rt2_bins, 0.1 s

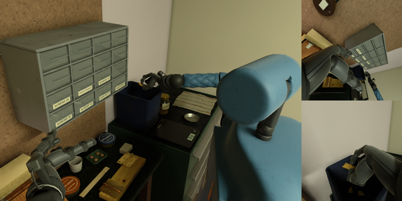R 466 -670 238, 78 11 -62, 30 -93 22, 5, tips 17 30 107, 25 58 109, 6 44 65, -13 42 58. L 463 93 422, -24 -97 4, -93 24 26, 96, tips 17 13 122, 29 -106 124, 6 -107 125, -18 -107 121. Camera 208 508 780, 15 -87 -46, -98 -20 6

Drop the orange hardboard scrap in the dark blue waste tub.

0 130 125 127 129 128 125 245 128 127 128 128 130 129 128 128 128 128 128 128 128 128 128 128 128 128 0 128 128 128 128 128 128 128 128 128 128 128 128
